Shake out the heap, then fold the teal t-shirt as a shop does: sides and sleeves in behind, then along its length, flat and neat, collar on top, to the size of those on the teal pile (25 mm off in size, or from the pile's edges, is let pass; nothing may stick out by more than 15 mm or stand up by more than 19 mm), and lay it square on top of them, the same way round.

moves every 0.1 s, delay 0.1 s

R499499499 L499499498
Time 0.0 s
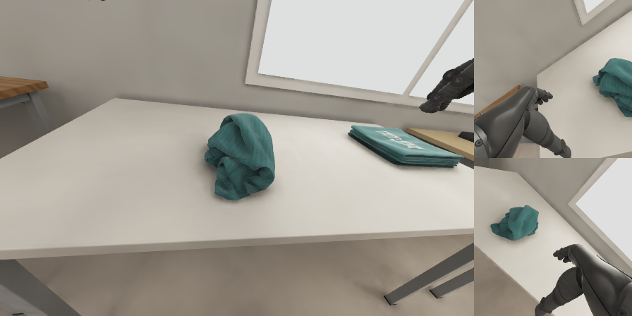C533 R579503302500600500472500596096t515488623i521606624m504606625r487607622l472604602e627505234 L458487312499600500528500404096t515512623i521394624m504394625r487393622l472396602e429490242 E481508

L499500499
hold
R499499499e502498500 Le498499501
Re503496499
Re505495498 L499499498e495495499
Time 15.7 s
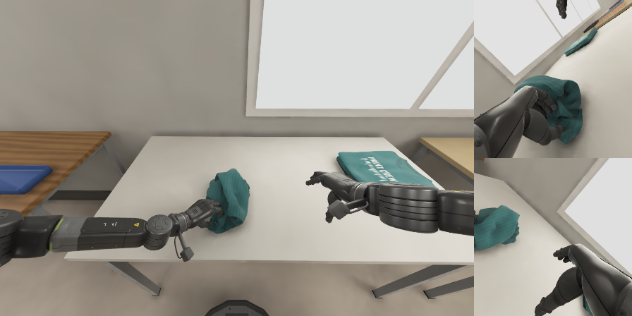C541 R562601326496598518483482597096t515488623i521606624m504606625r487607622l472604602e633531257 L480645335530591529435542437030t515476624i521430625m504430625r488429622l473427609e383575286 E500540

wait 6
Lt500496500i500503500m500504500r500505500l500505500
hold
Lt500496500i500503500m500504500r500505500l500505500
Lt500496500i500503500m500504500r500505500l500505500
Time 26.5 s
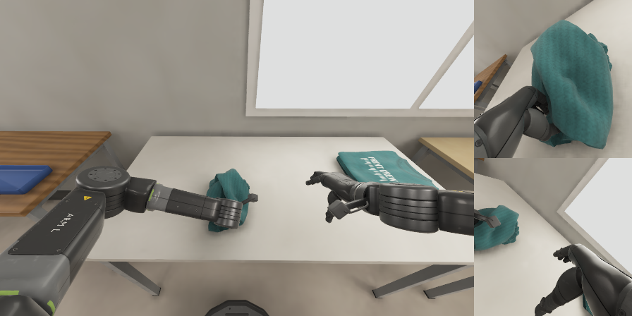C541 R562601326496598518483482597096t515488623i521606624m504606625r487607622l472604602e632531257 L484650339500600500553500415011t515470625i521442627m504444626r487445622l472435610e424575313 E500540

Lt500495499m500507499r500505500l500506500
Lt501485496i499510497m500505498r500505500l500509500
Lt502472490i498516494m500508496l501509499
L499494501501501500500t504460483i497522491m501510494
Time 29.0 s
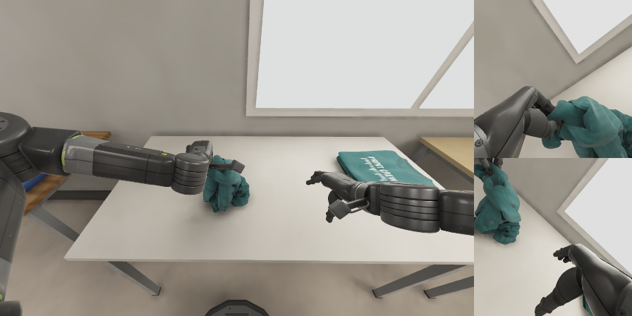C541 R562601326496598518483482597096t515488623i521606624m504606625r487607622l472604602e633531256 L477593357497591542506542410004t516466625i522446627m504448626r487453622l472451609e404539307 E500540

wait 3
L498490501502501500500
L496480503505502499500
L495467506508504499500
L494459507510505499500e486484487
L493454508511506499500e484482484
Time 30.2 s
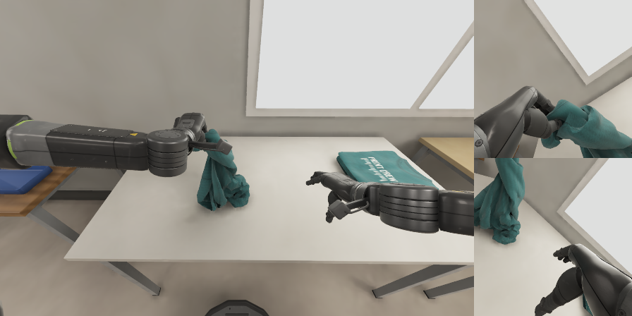C541 R562601326496598518483482597096t515488623i521606624m504606625r487607622l472604602e633531257 L474567363503580560498560420004t516466625i522446627m504448626r487453622l472451609e395531299 E500540

L495452506512506499500t503462482e488491485
L495453505512506499500e488493485
L495452504512506499500e490493486
L496452503512506499500e491494487
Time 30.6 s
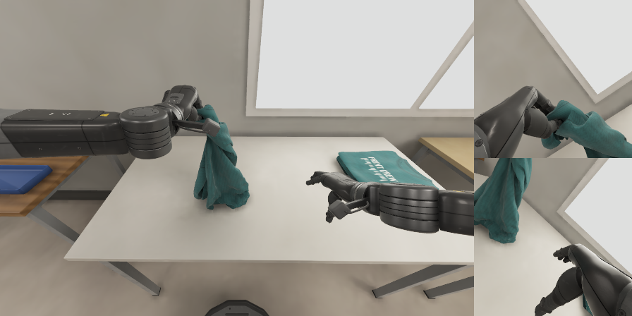C541 R562601326496598518483482597096t515488623i521606624m504606625r487607622l472604602e633531257 L473549366509569572493572431004t517466625i522446627m504448626r487453622l472451609e390527293 E500540

L497452501511505499500e492493488
L498452500510504499500e495492490
L499452499509503499500e498490492
L499452499508502498500e500488493
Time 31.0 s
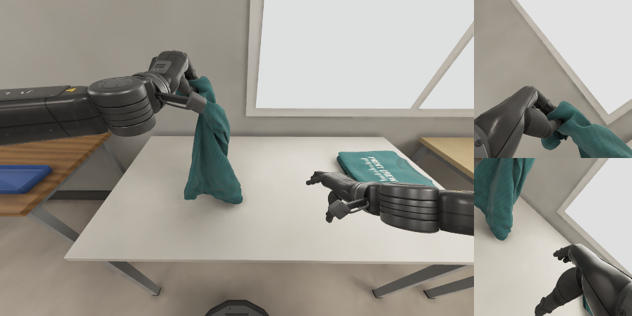C541 R562601326496598518483482597096t515488623i521606624m504606625r487607622l472604602e633531257 L472529367515558580489582443004t517466625i522446627m504448626r487453622l472451609e387524288 E500540

L499452499507502498500e501487493
L499452499507502498500e502487493
L499452498507501498500
L499452498507501498500
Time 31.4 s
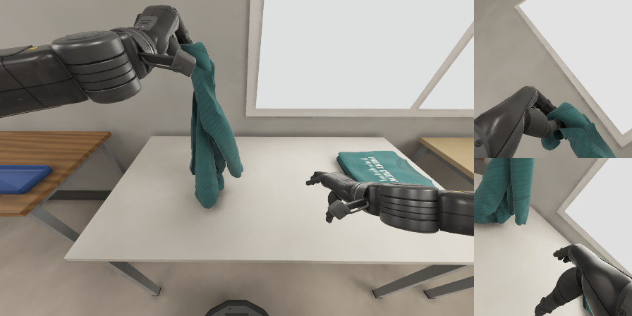C541 R562601326496598518483482597096t515488623i521606624m504606625r487607622l472604602e633531257 L472511367518549585490587452004t517466625i522446627m504448626r487453622l472451609e387519285 E500540

L499452499507501498500
L499451499507501498500e506486496
L499452499507502499500e506485495
L499452499507502499500e507486496
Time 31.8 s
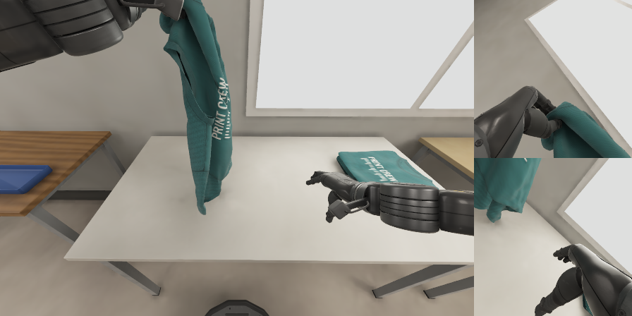C541 R562601326496598518483482597096t515488623i521606624m504606625r487607622l472604602e633531257 L472491367520541589491591460004t517466625i522446627m504448627r487453622l472451609e389514284 E500540

L499452499507501498500e508488498
L499452498507501498500e509488499
L499452498507501498500e510487499
L499452499508502498500e511487499
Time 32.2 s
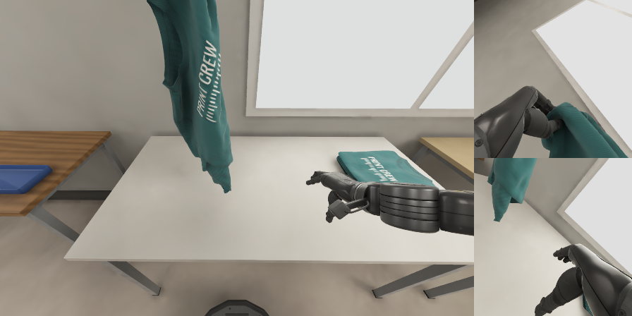C541 R562601326496598518483482597096t515488623i521606624m504606625r487607622l472604602e633531257 L472472367523533592492594468004t517465625i522446627m504448627r487453622l472451609e393508283 E500540

L498452499508501498500
L498453499507501498500
L498453499507501498500
L499461499506501498500
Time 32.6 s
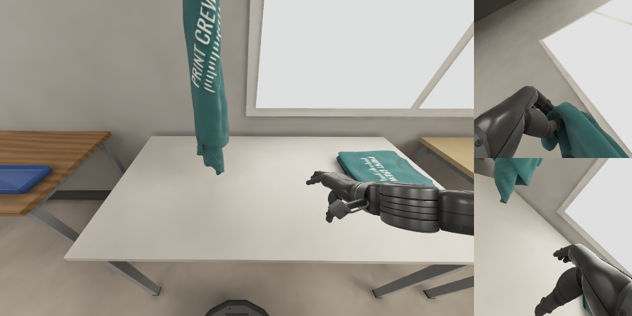C541 R562601326496598518483482597096t515488623i521606624m504606625r487607622l472604602e633531257 L472453367525523594494597477004t517465625i522446627m504448627r487453622l472451609e397503282 E500540

L499472499505501499500e510490499
L499484499e505493498
Le502497499
hold
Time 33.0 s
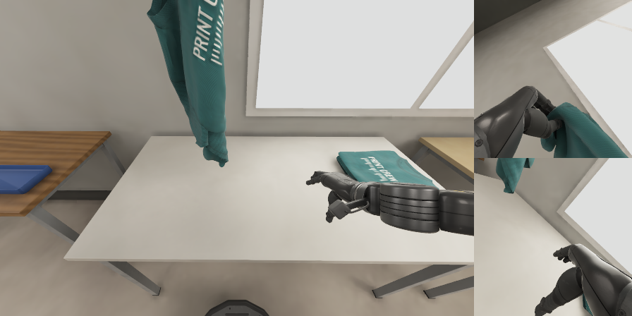C541 R562601326496598518483482597096t515488623i521606624m504606625r487607622l472604602e632531257 L472441367527517595495598483003t517465625i522446627m504448627r487453622l472451609e401499282 E500540

hold
L498499500
hold
E504491
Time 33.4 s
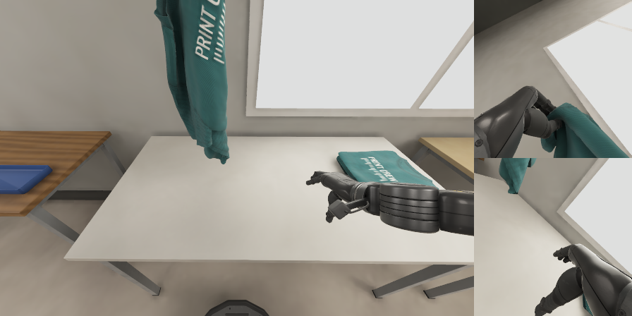C541 R562601326496598518483482597096t515488623i521606624m504606625r487607622l472604602e633531257 L472441367527517595495598484003t517465625i522446627m504448627r487453622l472451609e402499282 E500540

E513469
E523441
E530425
E527431
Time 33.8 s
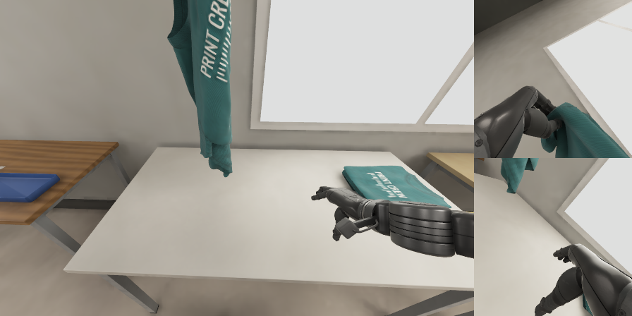C537 R565602324497598518486482597096t515488623i521606624m504606625r487607622l472604602e633532252 L476442367529517594494599484003t517465625i522446627m504448627r487453622l472451609e403501284 E502536

hold
hold
hold
hold
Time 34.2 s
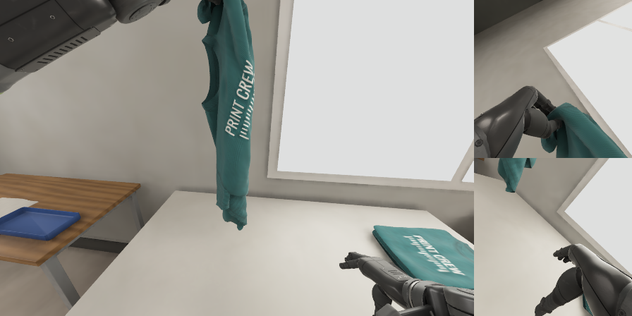C521 R574608314499598518497482598096t515488623i521606624m504606625r487607622l472604602e635537235 L490447367539517590493598484003t517465625i522446627m504448627r487453622l472451609e409506292 E508521

hold
hold
hold
hold
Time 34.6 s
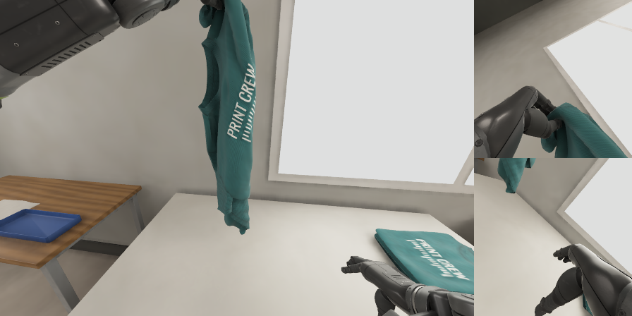C521 R574608314499598518497482598096t515488623i521606624m504606625r487607622l472604602e635537235 L491447367539517590493598484003t517465625i522446627m504448627r487453622l472451609e409506292 E508520

hold
hold
hold
hold
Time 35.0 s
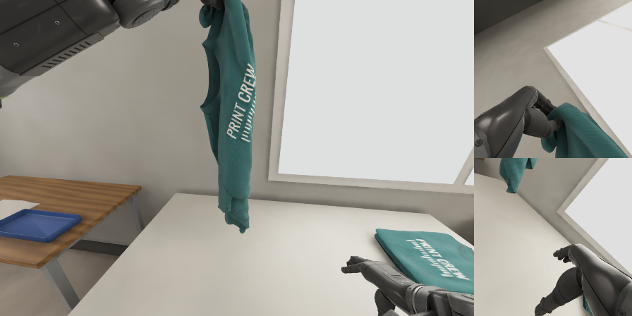C521 R574608314499598518497482598096t515488623i521606624m504606625r487607622l472604602e635537235 L491447367539517590493599484003t517465625i522446627m504448627r487453622l472451609e409506292 E508520

hold
hold
hold
hold
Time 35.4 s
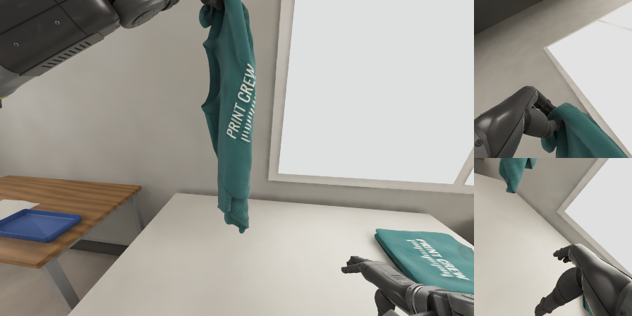C521 R574608314499598518497482598096t515488623i521606624m504606625r487607622l472604602e635537235 L491447367539517590493599484003t517465625i522446627m504448627r487453622l472451609e409506292 E508520

hold
hold
hold
hold
L492505502500499500500
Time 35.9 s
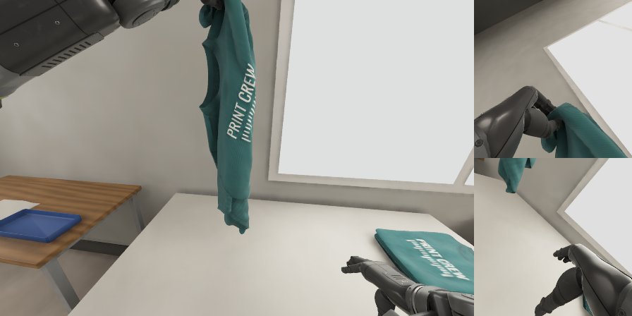C521 R574608314499598518497482598096t515488623i521606624m504606625r487607622l472604602e635537235 L491447367539517590493598484003t517465625i522446627m504448627r487453622l472451609e409506292 E508520

L484512505500497500500
L474520511500495500500
L468525514500494500500
L465528518500493500500
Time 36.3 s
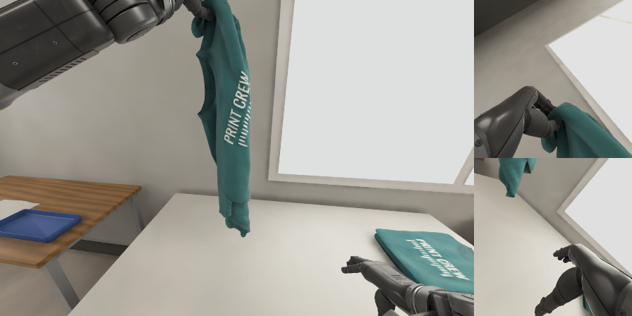C521 R574608314499598518497482598096t515488623i521606624m504606625r487607622l472604602e634537235 L484453370535517592493598484003t517465625i522446627m504448627r487453622l472451609e405509293 E508520

L466528520500493499500e481520501
L467528522500492500500e483519501
L469528523500492500500e486519502
L470525527499492500500e490516503
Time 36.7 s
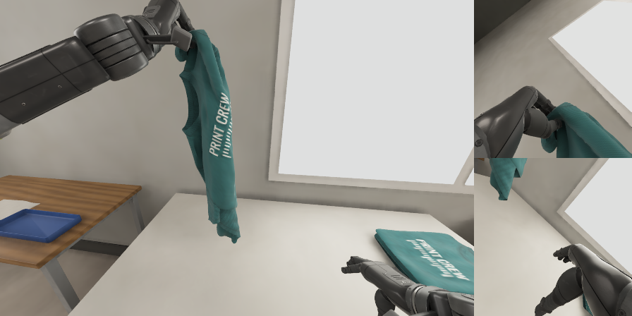C521 R574608314499598518497482598096t515488623i521606624m504606625r487607622l472604602e635537235 L471465378525517595495598483004t516465625i522446627m504448627r487453622l472451609e398518293 E508520

L471522531497493500500
L473519534497494500500
L474518536497494500500
L475516538497494500500
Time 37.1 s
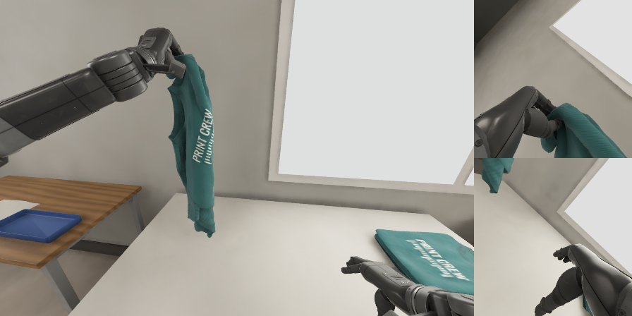C521 R574608314499598518497482598096t515488623i521606624m504606625r487607622l472604602e635537235 L459474391517521596497598479004t516465625i522446627m504448627r487453622l472451609e395523295 E508520

L477515539497494501500
L478516539497494501500e511503511
L480517538497494500500e513503512
L480520536497493500500e513506513
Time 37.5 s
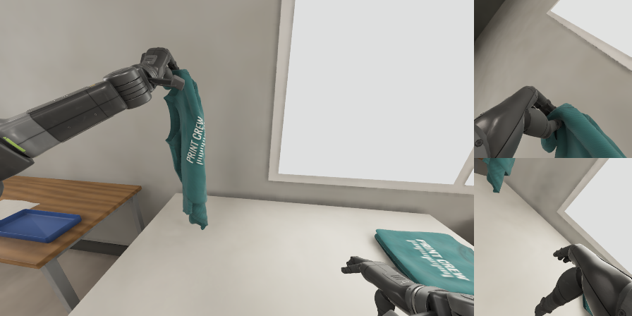C521 R574608314499598518497482598096t515488623i521606624m504606625r487607622l472604602e635537235 L450481407508526596497597474004t516465625i522446627m504448627r487453622l472451609e398526299 E508520

L484525532496492500500e513508514
L489533522494493500500e507507509
L496541510492494500500
L500545500490496500500
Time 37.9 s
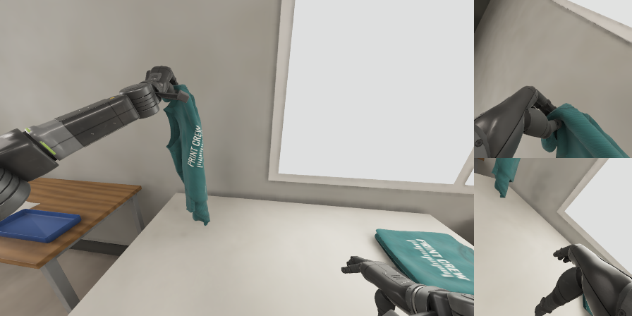C521 R574608314499598518497482598096t515488623i521606624m504606625r487607622l472604602e635537235 L444493419499533594500594467004t516465625i522446627m504448627r487453622l472451609e403528304 E508520

L502545495490497500500
L504545493490498499500e491509497
L505545492490499499500e491507496
L506546491490499500500
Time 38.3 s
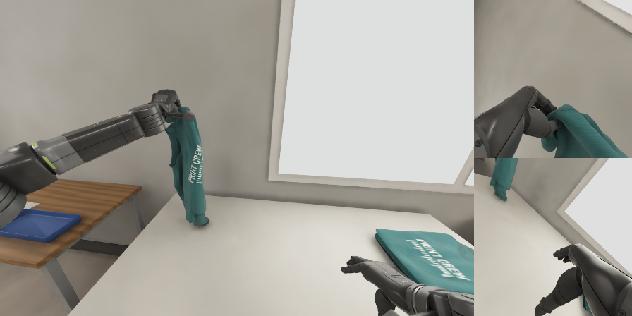C521 R574608314499598518497482598096t515488623i521606624m504606625r487607622l472604602e635537235 L445512417496545589502589455004t516466625i522446627m504448627r487453622l472451609e400532304 E508520

L506546491490499500500
L507545490491499499500
L509544489490500499500e496508500
L510543488490500500500e496507499
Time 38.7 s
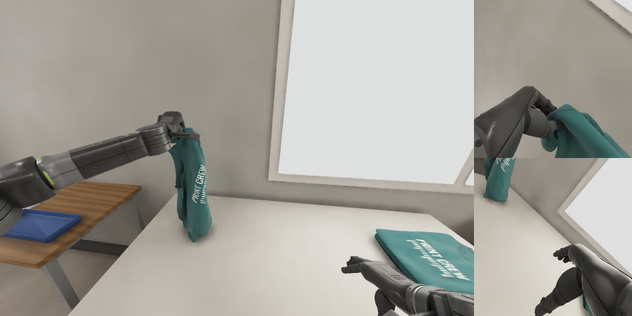C521 R574608314499598518497482598096t515488623i521606624m504606625r487607622l472604602e635537235 L448532414495556583503583444004t516466625i522446627m504448627r487453622l472451609e397537303 E508520

L511543486491500500500e497507500
L513543483491500499500e498508501
L515541482491500499500e499506501
L516540480491500499500
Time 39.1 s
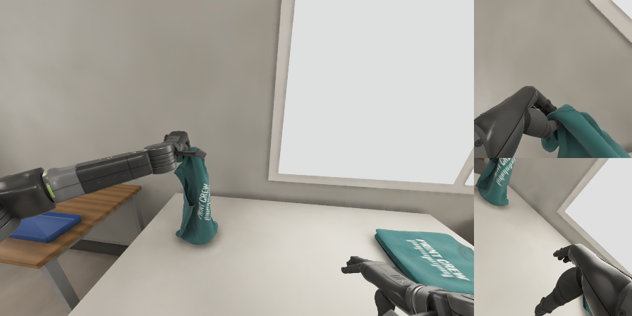C521 R574608314499598518497482598096t515488623i521606624m504606625r487607622l472604602e635537235 L452550408496566575504575434004t516466625i522446627m504448626r487453622l472451609e395540303 E508520

L517540480492500500500
L518538479492500500500
L519538478492500500500
L520536477491500499500e506506506
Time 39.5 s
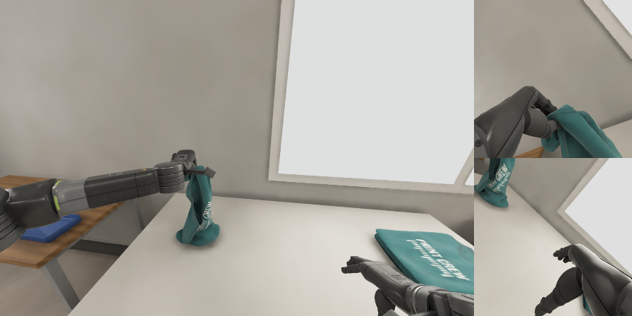C521 R574608314499598518497482598096t515488623i521606624m504606625r487607622l472604602e635537235 L459566399496574567504567426004t516466625i522446627m504448626r487453622l472451609e396544305 E508520

L521536476491500499500m501512494e508504507
L521535476492500500500e510503508
L521535475492500500500
L522535475492500499500
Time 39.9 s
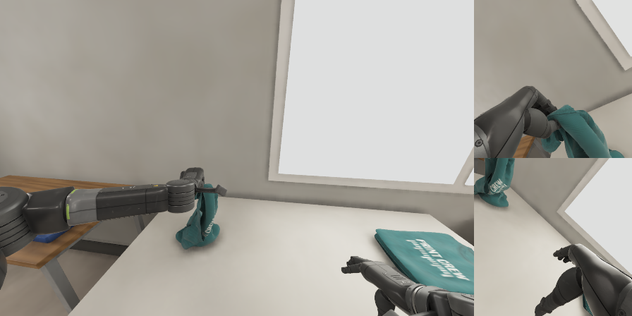C521 R574608314499598518497482598096t515488623i521606624m504606625r487607622l472604602e635537235 L467581390496581559504559419004t516466625i522447627m502449626r487453622l472451609e398546307 E508520

L522535475491500499500
L522535475491500500500
L522534475491500500500e516508511
L522533475492500499500e518508511
